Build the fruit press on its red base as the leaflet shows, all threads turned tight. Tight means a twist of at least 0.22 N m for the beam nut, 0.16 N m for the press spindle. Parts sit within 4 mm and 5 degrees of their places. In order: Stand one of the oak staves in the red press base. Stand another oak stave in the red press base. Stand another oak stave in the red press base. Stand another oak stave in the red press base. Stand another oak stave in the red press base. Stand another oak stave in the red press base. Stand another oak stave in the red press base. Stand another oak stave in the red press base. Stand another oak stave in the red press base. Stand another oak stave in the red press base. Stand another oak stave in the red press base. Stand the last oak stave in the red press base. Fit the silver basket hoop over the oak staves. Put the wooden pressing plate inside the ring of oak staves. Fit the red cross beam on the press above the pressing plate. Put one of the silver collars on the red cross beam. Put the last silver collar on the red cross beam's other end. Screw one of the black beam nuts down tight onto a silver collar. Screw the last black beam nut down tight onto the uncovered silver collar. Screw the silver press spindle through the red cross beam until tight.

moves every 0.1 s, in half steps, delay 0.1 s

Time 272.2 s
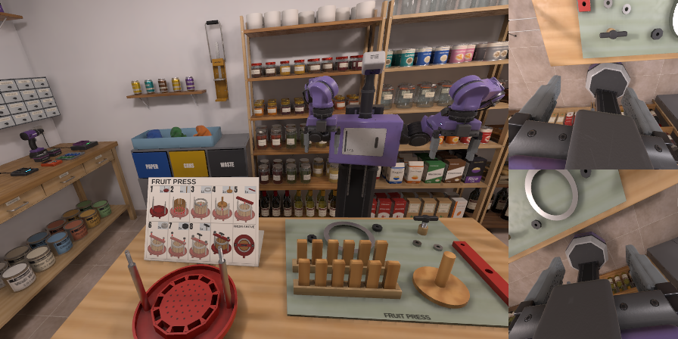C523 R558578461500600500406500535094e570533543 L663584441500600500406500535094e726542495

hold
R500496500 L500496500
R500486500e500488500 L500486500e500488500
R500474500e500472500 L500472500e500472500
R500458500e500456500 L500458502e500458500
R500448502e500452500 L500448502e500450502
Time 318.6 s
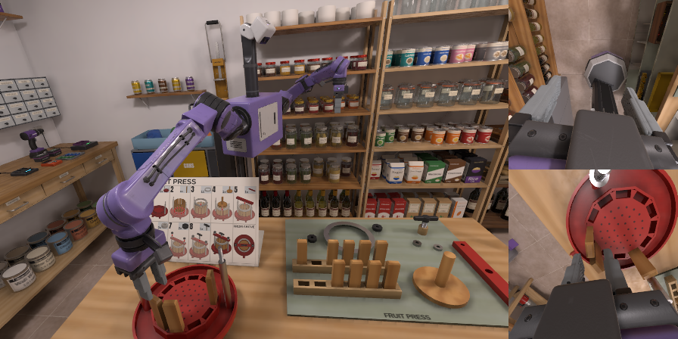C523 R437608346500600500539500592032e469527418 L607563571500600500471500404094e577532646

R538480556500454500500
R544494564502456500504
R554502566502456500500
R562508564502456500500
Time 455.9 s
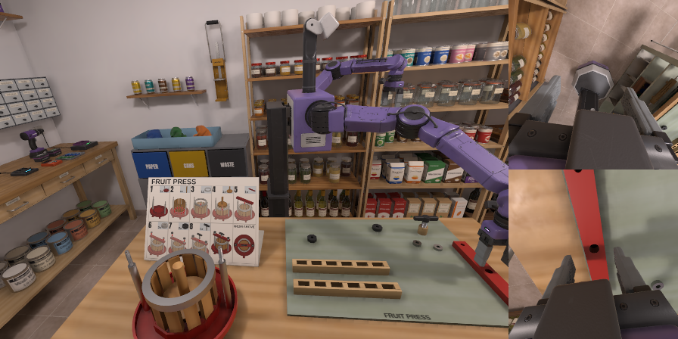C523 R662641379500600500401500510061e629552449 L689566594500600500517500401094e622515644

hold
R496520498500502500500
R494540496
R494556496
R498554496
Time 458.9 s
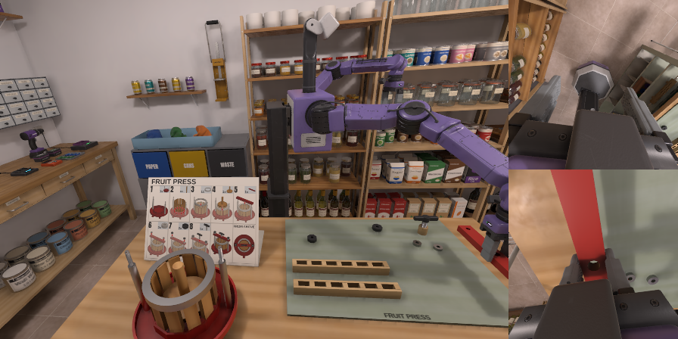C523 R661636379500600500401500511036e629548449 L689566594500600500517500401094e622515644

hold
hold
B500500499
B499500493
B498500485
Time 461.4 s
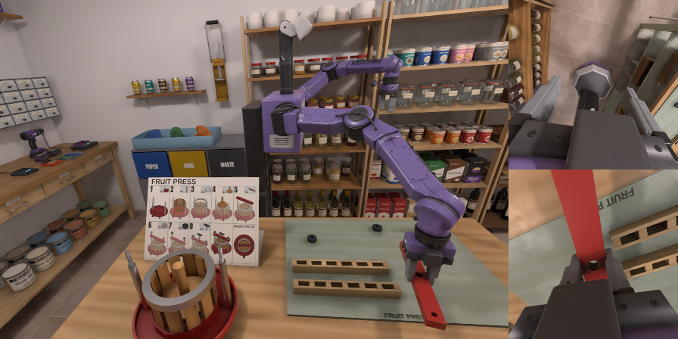C523 R599636365500600500405500531036e582548440 L670566569500600500497500400094e613515632

R470482514500508500500
R442468530500516500500
R416454542500522500500
R402448550500526500500e514434538
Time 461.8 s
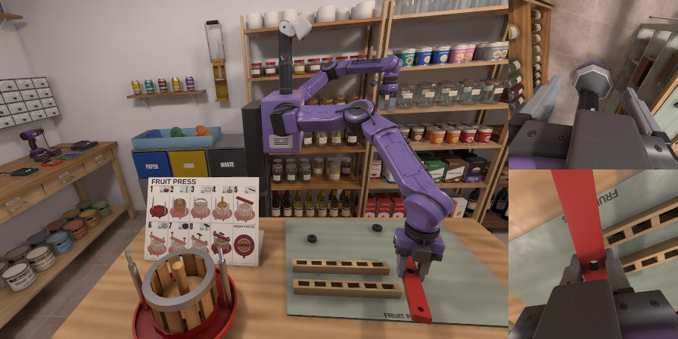C523 R592633367500600500407500537036e583543442 L669566569500600500497500400094e613515632

R394446552500528500500
R392446550500530502500
R392448548502530502500
R394448548502530502500e490448520
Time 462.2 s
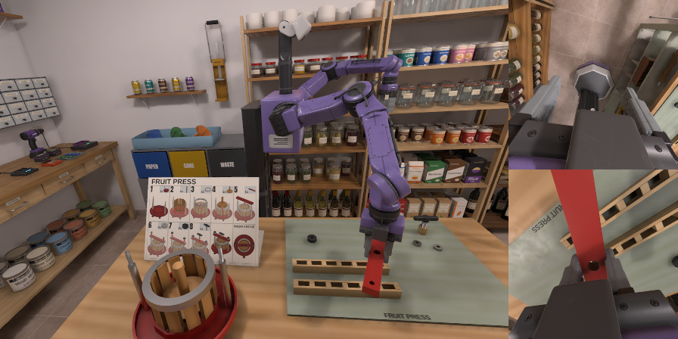C523 R573624376500600499415501553036e585530449 L669566569500600500497500400094e613515632

R392448546502528500500e488454516
R390448542500528500500e484460510
R386448536500530500500e478462500
R384450532500532500500e474466492
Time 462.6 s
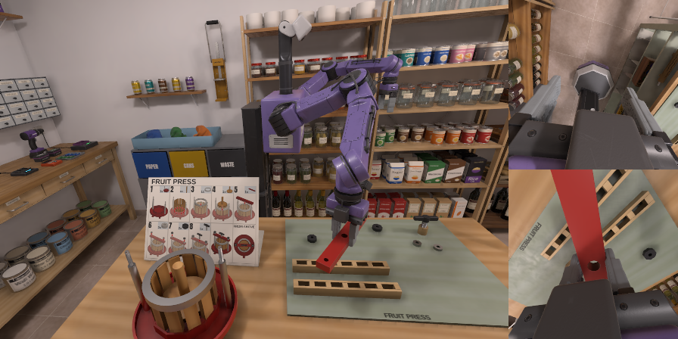C523 R553615384501600500427501568036e582521452 L669566569500600500497500400094e613515632

R382450526500532500500e470470484
R382452520500530502500e466476476
R382454514500530502500e462482468
R382454508500530502500e456486462
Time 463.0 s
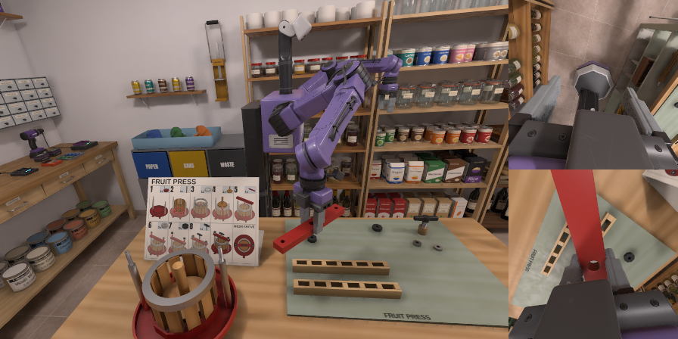C523 R531606388501600500442501581036e577515450 L669566569500600500497500400094e613515632

R380456502500530500500e448490454
R378458494500530500500e442494450
R378460486500530502500
R380462480500530502500
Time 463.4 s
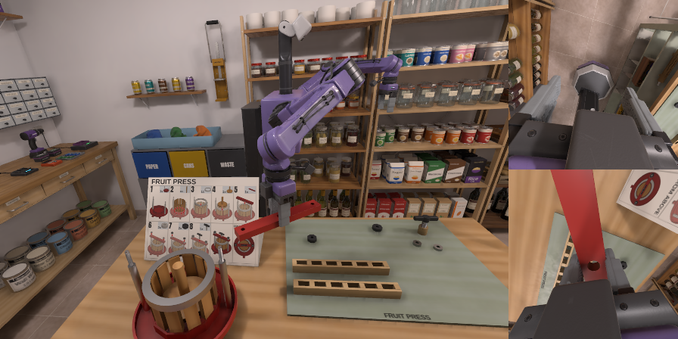C523 R508599388501600500459500591036e568513442 L669566569500600500497500400094e613515632

R382464472500530502500
R382466468500530502500e418512448
R384466466498528502500e414518450
R384466464498528502500e410520456
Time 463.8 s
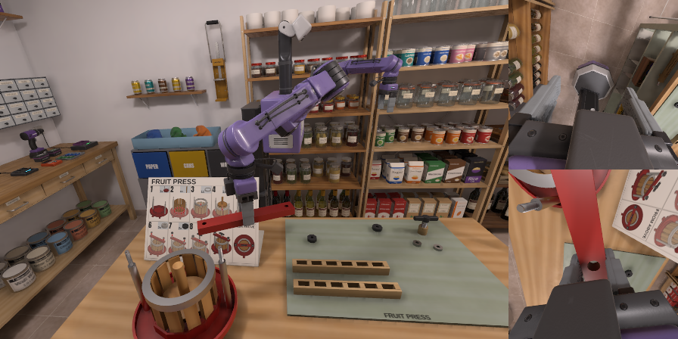C523 R486593382500600501477499597036e553513431 L669566569500600500497500400094e613515632

R384466464498528502500e402520462
R386468466498528502500e400524468
R402482470498524500500e410528474
R424498476498518500500
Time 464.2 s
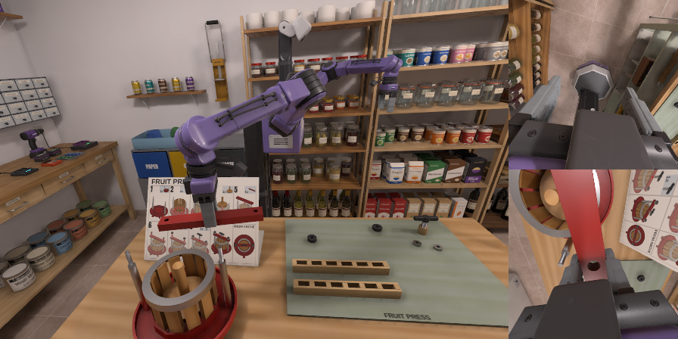C523 R465587376500600501496499600036e535517424 L669566569500600500497500400094e613515632

R456504486498510502500
hold
hold
hold
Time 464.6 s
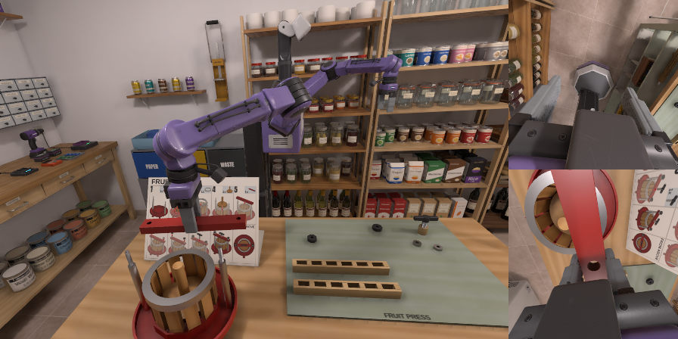C523 R457588373500600500502500600036e525521421 L669566569500600500497500400094e613515632

hold
hold
R498496500
Re502510496
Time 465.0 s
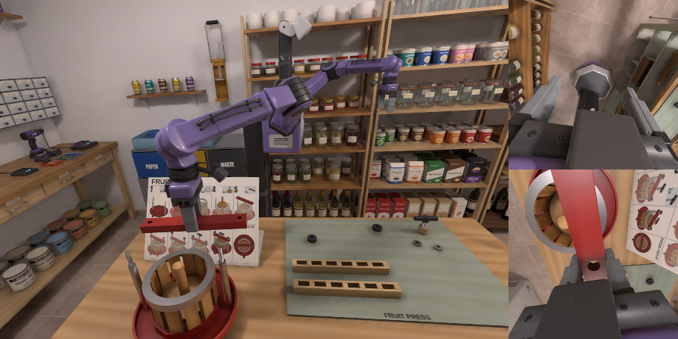C523 R457588373500600500502500600036e525521421 L669566569500600500497500400094e613515632

Re510528488
Re516542482
Re516550480
Re512550482
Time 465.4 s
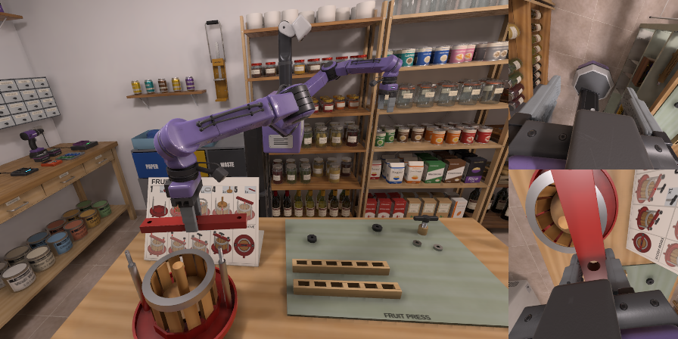C523 R457588373500600500502500600036e527526419 L669566569500600500497500400094e613515632

Re508550484
Re506544488
Re502548488
Re500546490
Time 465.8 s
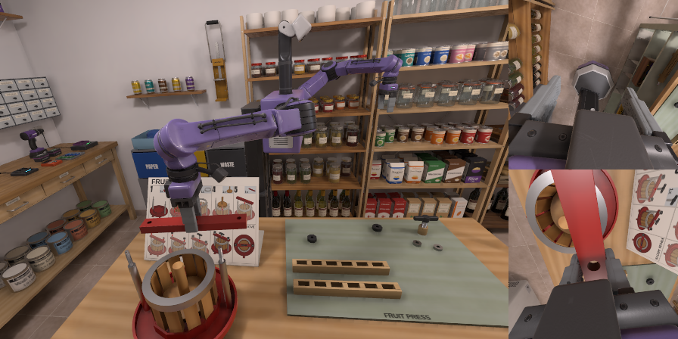C523 R457588373500600500502500600036e529535416 L669566569500600500497500400094e613515632

Re500546492
Re498542494
Re494544494
R496496498e488538496
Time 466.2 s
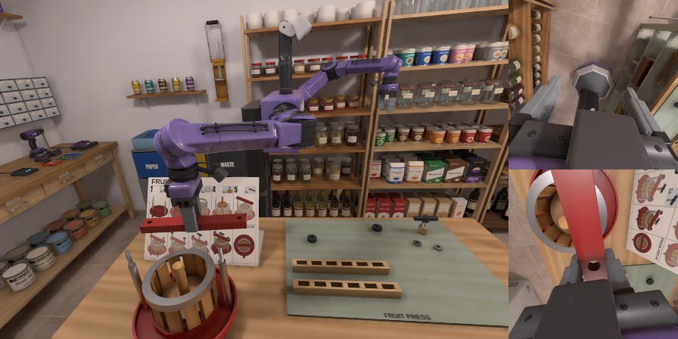C523 R457588373500600500502500600036e529543415 L669566569500600500497500400094e613515632

R484498488
R472500474502502500500
R456502458
R448504450
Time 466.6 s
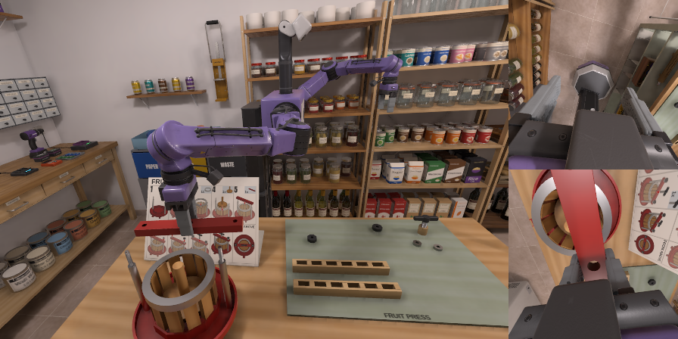C523 R454588369500600501502499600036e524548414 L669566569500600500497500400094e613515632

R450506452500500498500
R462504464
R478502482500500500500
R492498494
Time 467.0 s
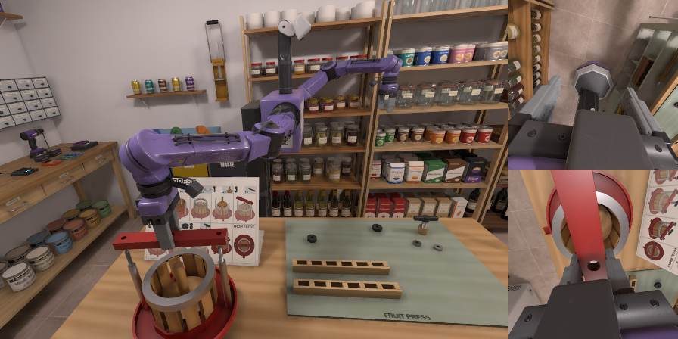C523 R445590361501600502503498600036e506549417 L669566569500600500497500400094e614515632

hold
hold
hold
hold
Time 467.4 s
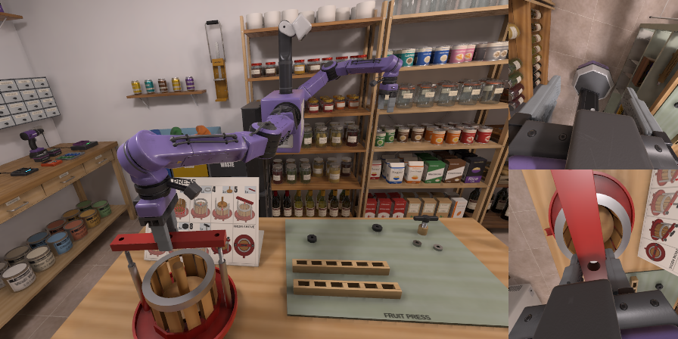C523 R445590360500600502503498600036e503549418 L669566569500600500497500400094e613515632

hold
hold
R502498502
hold
hold
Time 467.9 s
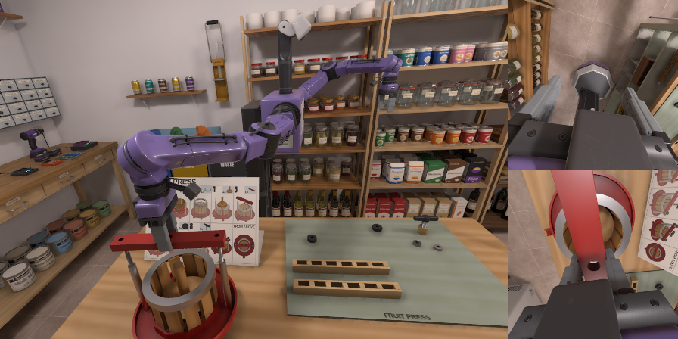C523 R445590360500600502503498600036e503549418 L669566569500600500497500400094e613515632

R500496502
hold
hold
R502498504
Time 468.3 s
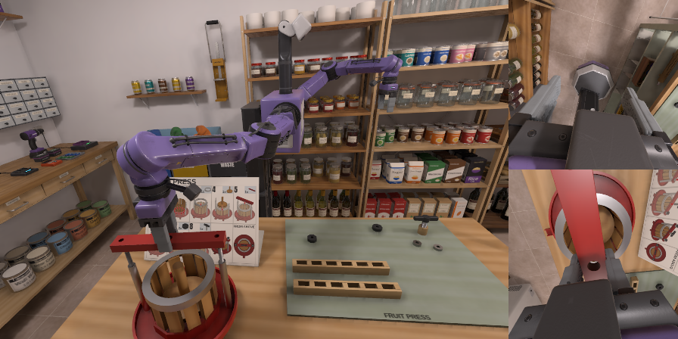C523 R445590360500600502503498600036e503549418 L669566569500600500497500400094e613515632

R504504506
R504510506502500500500
R504514504
R502516502
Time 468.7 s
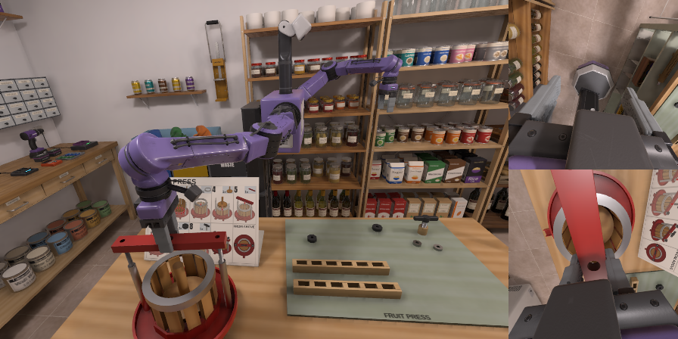C523 R445592361500600502503498600036e505549417 L669566569500600500497500400094e613515632

R502516502
R500510502
R500504502
hold
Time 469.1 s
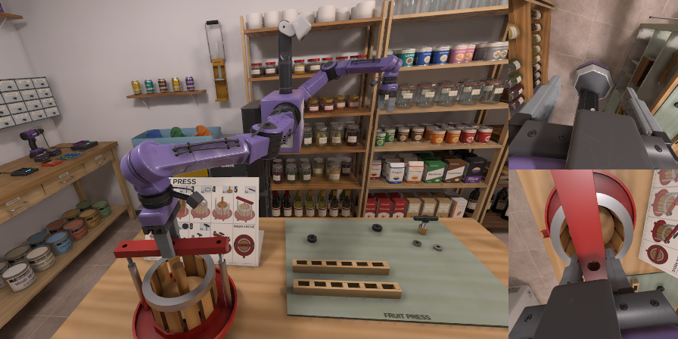C523 R445595361500600503503497600036e505550417 L669566569500600500497500400094e613515632

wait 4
R502494502
hold
hold
hold
R502518504
R502538504
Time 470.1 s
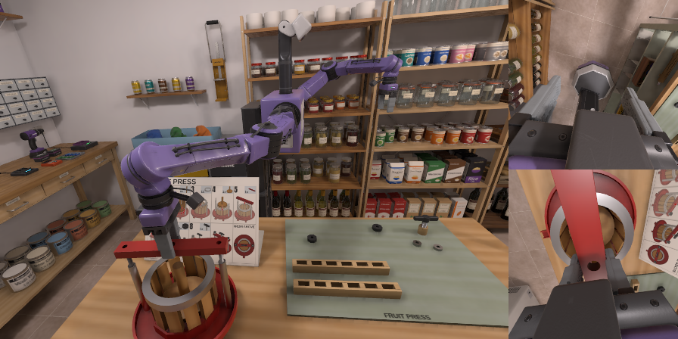C523 R445595361500600503503497600036e505550417 L669566569500600500497500400094e613515632

R502548502
R502538502
R502522502
hold
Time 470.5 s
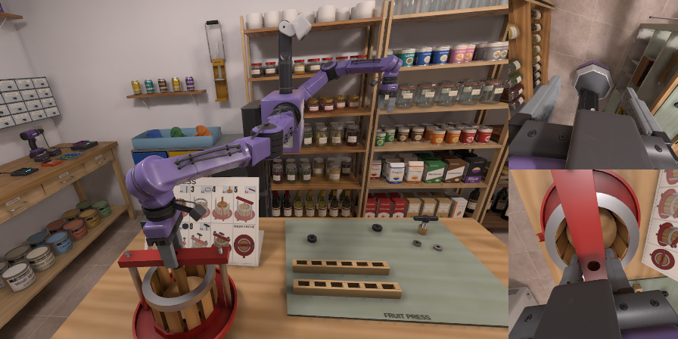C523 R445604361500600503502497600036e506550417 L669566569500600500497500400094e613515632

hold
hold
hold
R500498502500500500515
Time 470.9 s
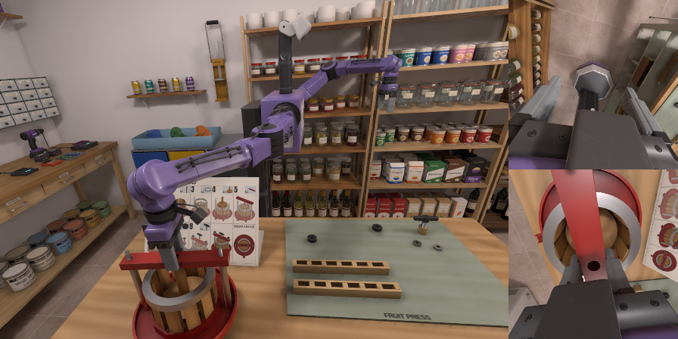C523 R445605361500600503502497600036e507551417 L669566569500600500497500400094e613515632

hold
hold
hold
R502486500
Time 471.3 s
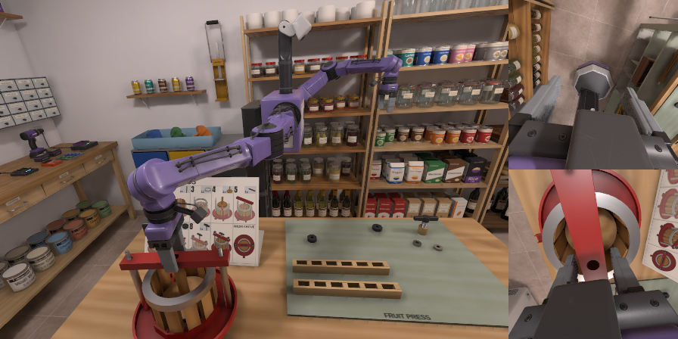C523 R445604361500600503502497600051e507551417 L669566570500600500497500400094e613515632

R506458498
R534450498
R576470498498500500500e590490482
R614500496
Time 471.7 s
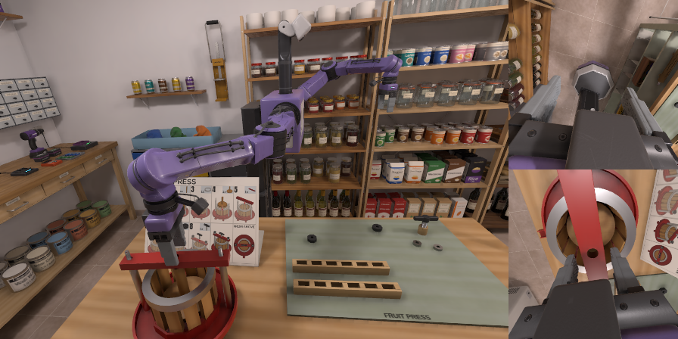C523 R449598361500600502503498600051e509550416 L669566569500600500497500400094e614515632

R630520496
R632530496
R628532498
R626532498e610506520
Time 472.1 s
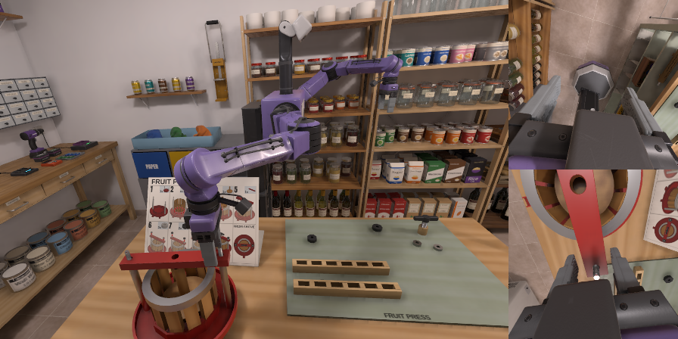C523 R472601360500600501502499600051e532548414 L670566569500600500497500400094e613515632

R626532498e600510524
R628532498e592510528
R630532496e586510532
R628530496e580508536
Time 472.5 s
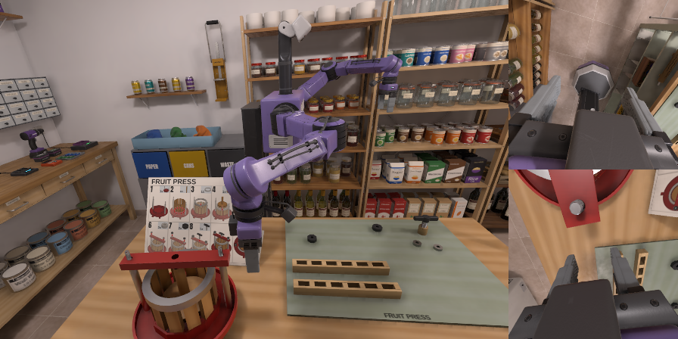C523 R496607360500600501503499600051e552549419 L669566570500600500497500400094e613516632

R626532500500500500500e576510538
R624530504e572508542
R626530508e568510544
R626528510e564508548
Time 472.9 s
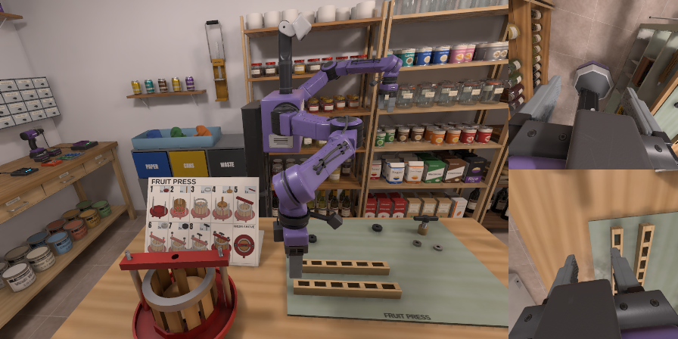C523 R519613360500600501503499600051e567551426 L669566569500600500497500400094e613515632

R626528514e560506550
R624528518e556506552
R624528522e552506554
R624526526e550506558
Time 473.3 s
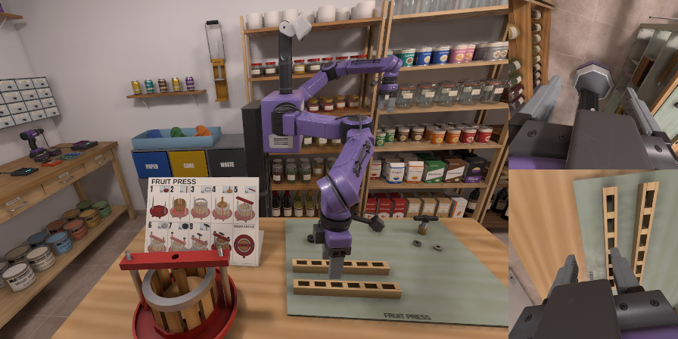C523 R543619363500600501503499600051e578553436 L669566569500600500497500400094e613515632

R624526532e546506558
R622526536498500498497e544508562
R622524538e540506562
R620524542e536504562
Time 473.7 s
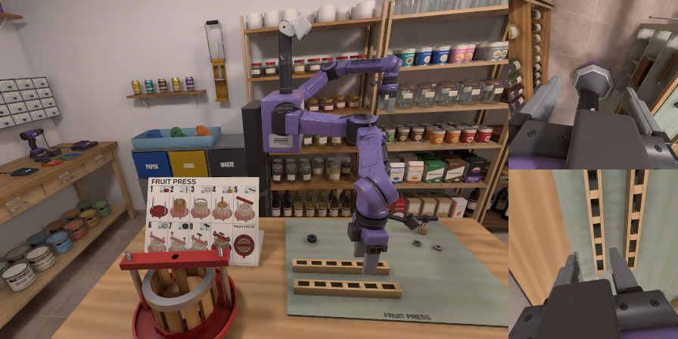C523 R566624369500600500503500600048e587554447 L669566569500600500497500400094e613515632

R618524546e530504556
R616522552e528506560
R614522556e524504556
R614522558e520504556
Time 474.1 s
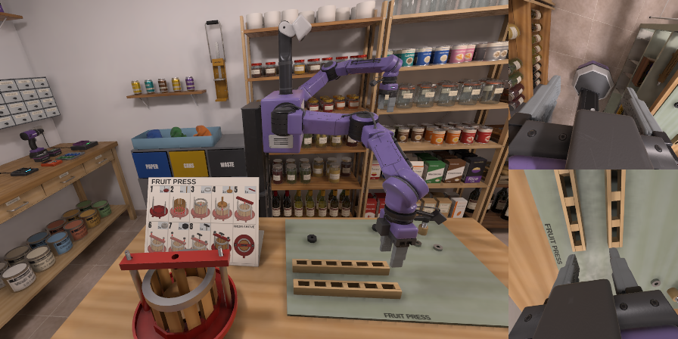C523 R588628378500600500503500600048e593555458 L669566569500600500497500400094e613515632

R614520558e518504552
R614522560e514508548
R612522560e510510546
R612518558e508510534
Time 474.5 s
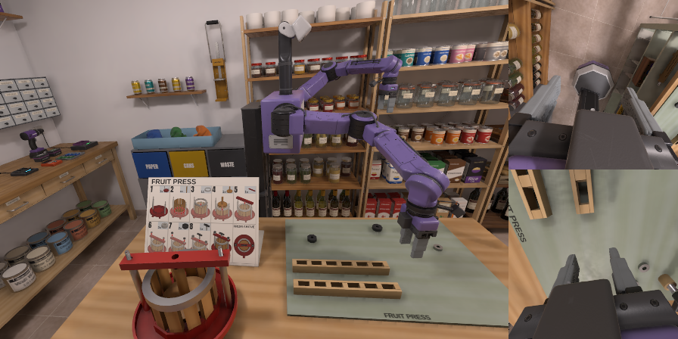C523 R610632389500600500503500600048e597557468 L669566570500600500497500400094e613516632

R612522558500500500500
R612522560
R614518560
R604522556
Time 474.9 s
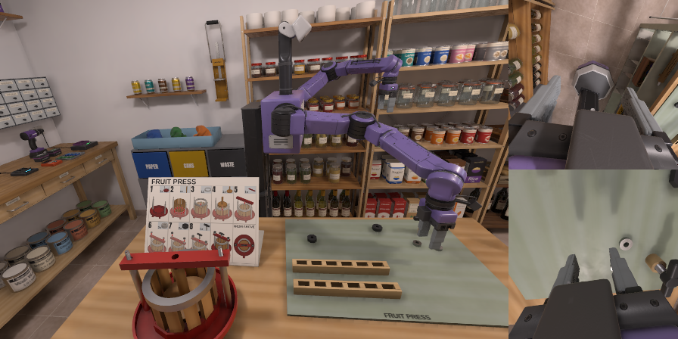C523 R631636401500600500503500600048e598558474 L669566570500600500497500400094e613516632

R586528546e494526496
R558526530
R528516514
hold
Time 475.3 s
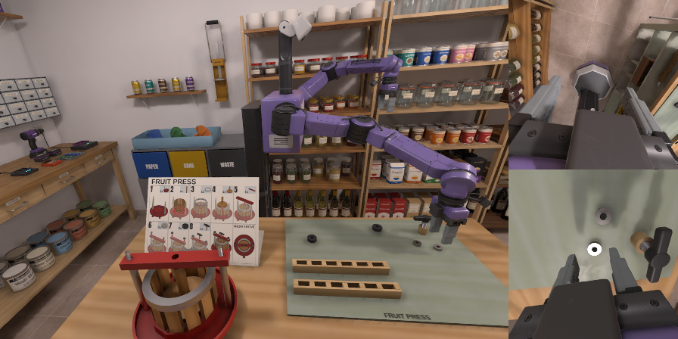C523 R646641409500600500503500600048e597562473 L669566570500600500497500400094e613515632

hold
hold
hold
hold
hold
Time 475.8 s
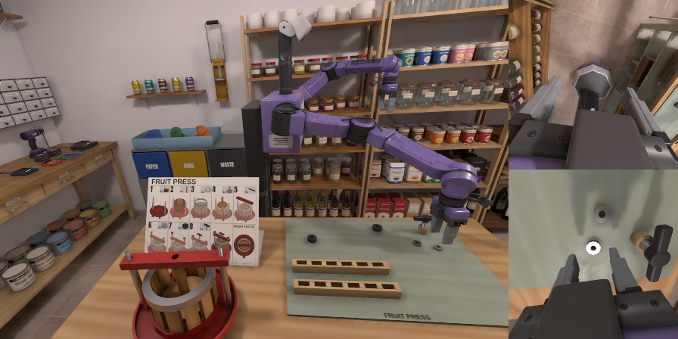C523 R646641409500600500503500600048e597563473 L669566570500600500497500400094e613515632

R498502498498500500500
hold
hold
R500500498
hold
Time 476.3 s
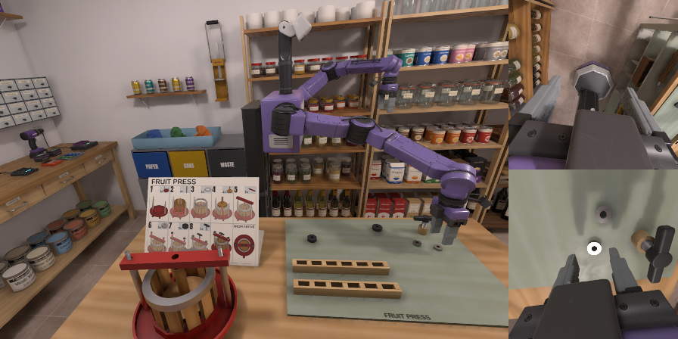C523 R646641409500600499503501600048e597563473 L669566570500600500497500400094e613515632

hold
R502520502502500500500
R504540504
R502554502
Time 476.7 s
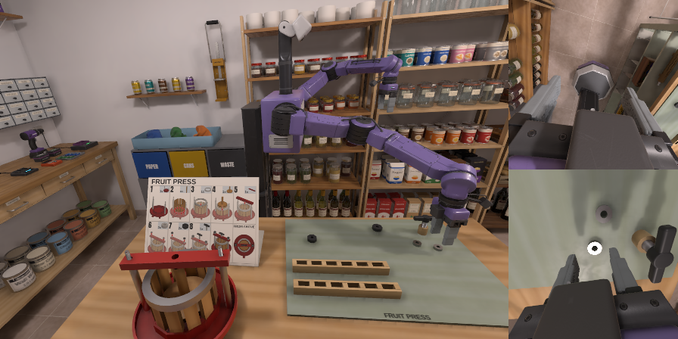C523 R646642409500600500503500600048e597563472 L669566570500600500497500400094e613515632

R502552500
R500538500
R500520500
R500506500
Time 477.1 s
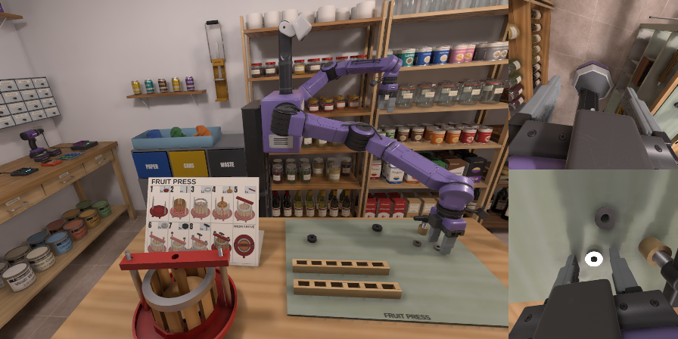C523 R646652409500600500502500600048e595568469 L669566569500600500497500400094e613515632

hold
hold
R500500500500500500460
R500500500500500500460
